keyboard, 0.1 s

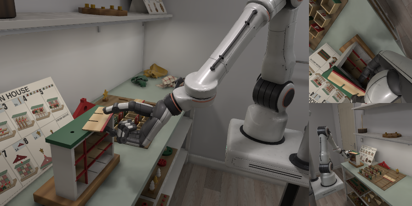R -115 335 652, -100 0 8, 0 100 0, 23, tips 21 35 176, 21 98 178, 9 62 105, -14 57 94, -30 55 84. Base. Camera 1427, 3 38 92, 100 -7 0

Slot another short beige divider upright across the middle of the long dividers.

> x6 thumb 0 2 0 index 0 -2 0
